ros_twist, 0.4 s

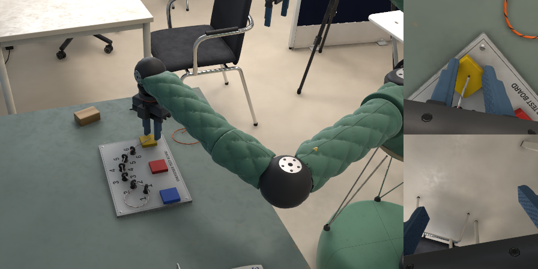R 641 12 991, 0 0 -100, 0 100 0, 110. L 662 678 834, 0 0 -100, -100 0 0, 30. Camera -138 1547 1724, 46 -65 -60, -80 -60 4

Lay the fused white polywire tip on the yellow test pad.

right_twist: {linear: {x: 0.000, y: 0.000, z: 0.000}, angular: {x: 0.00, y: 0.00, z: 0.00}}
right_gripper: {position: 0.110}
left_twist: {linear: {x: 0.002, y: -0.002, z: 0.126}, angular: {x: 0.00, y: 0.00, z: 0.00}}
left_gripper: {position: 0.070}
